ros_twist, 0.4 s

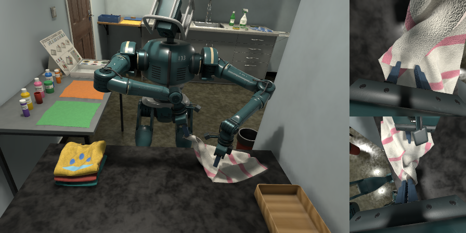R 364 99 907, -1 34 -94, 100 -8 -4, 4. L 430 253 793, -3 -10 -99, -91 42 -1, 36. Base. Camera 1255 -31 1540, -85 6 -52, 3 100 8

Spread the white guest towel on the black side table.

right_twist: {linear: {x: 0.000, y: 0.000, z: 0.000}, angular: {x: 0.00, y: 0.00, z: 0.00}}
right_gripper: {position: 0.000}
left_twist: {linear: {x: -0.004, y: -0.001, z: -0.047}, angular: {x: 0.00, y: 0.00, z: 0.00}}
left_gripper: {position: 0.036}
cmd_vel: {linear: {x: 0.000, y: 0.000}, angular: {z: 0.000}}
